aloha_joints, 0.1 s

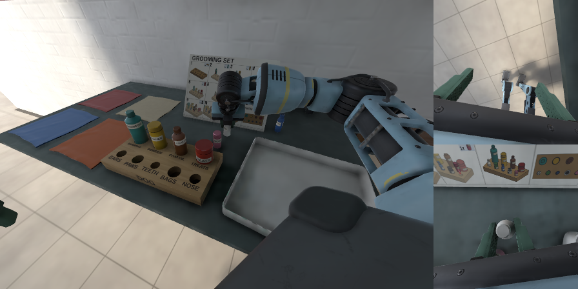R joints 131 56 -96 102 -115 88 -93, 602 -378 68, 37 -31 -88, -64 -77 1, 29. L joints 152 46 -97 109 -68 96 -117, 472 214 180, 0 0 -100, 0 -100 0, 110. Torso joints 294. Base. Head -35 41. Camera 217 -49 403, 61 -44 -66, -58 -81 0
[2.648, 0.806, -1.689, 1.896, -1.182, 1.684, -2.049, 1.00, 2.291, 0.983, -1.668, 1.788, -2.004, 1.534, -1.631, 0.26, 0.294, 0.000, 0.000, 0.000, -0.619, 0.721]

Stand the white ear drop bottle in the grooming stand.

[2.648, 0.806, -1.689, 1.896, -1.182, 1.684, -2.049, 1.00, 2.352, 0.981, -1.628, 1.781, -1.951, 1.607, -1.671, 0.23, 0.294, 0.000, 0.000, 0.000, -0.617, 0.721]
